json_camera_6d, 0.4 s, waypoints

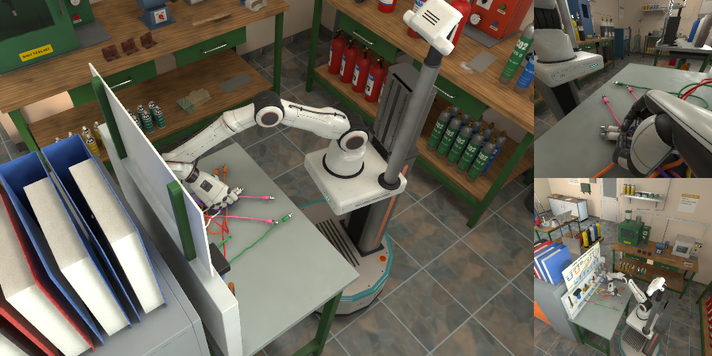R -144 66 1763, 39 25 89, 68 57 -46, 0, tips 25 52 152, 27 80 154, 9 62 103, -14 57 92, -30 56 83. Base. Camera 1409, 1 -64 -77
{"arm": {"position": [-0.144, 0.066, 1.763], "rotation": [0.622, -0.781, -0.054, 0.679, 0.572, -0.460], "gripper": 0.000, "thumb": [0.025, 0.052, 0.152], "index": [0.027, 0.080, 0.154], "middle": [0.009, 0.062, 0.103], "ring": [-0.014, 0.057, 0.092], "little": [-0.030, 0.056, 0.083]}, "base": [0.000, 0.000, 0.000]}

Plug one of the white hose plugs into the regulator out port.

{"arm": {"position": [-0.144, 0.066, 1.766], "rotation": [0.618, -0.784, -0.059, 0.682, 0.572, -0.456], "gripper": 0.000, "thumb": [0.024, 0.051, 0.155], "index": [0.025, 0.082, 0.157], "middle": [0.008, 0.062, 0.105], "ring": [-0.014, 0.057, 0.094], "little": [-0.030, 0.055, 0.085]}, "base": [0.000, 0.000, 0.000]}
